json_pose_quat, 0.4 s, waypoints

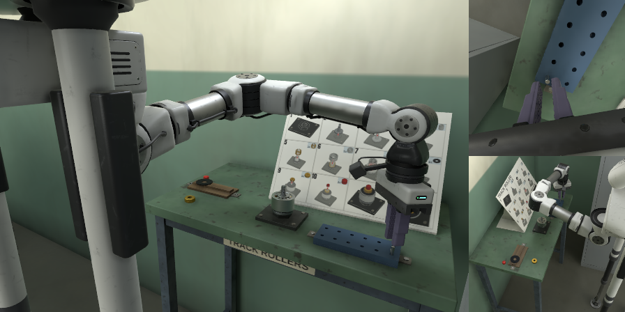R 545 -423 60, 0 0 -100, 83 56 0, 16. Base. Camera -85 -439 387, 82 50 -29, 52 -85 0
{"arm": {"position": [0.545, -0.423, 0.060], "rotation": [0.001, 0.468, 0.884, -0.001], "gripper": 0.016}, "base": [0.000, 0.000, 0.000]}

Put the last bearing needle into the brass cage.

{"arm": {"position": [0.546, -0.422, 0.054], "rotation": [0.002, 0.469, 0.883, -0.002]}, "base": [-0.001, 0.000, 0.000]}
